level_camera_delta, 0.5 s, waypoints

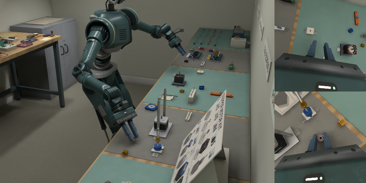R -18 683 1094, 46 74 -49, -73 0 -68, 21. L 318 565 1972, 61 74 -28, -42 0 -91, 26. Base. Camera 714, 0 40 92, 100 0 0

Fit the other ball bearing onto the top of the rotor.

R558453678500475501491 L500500500
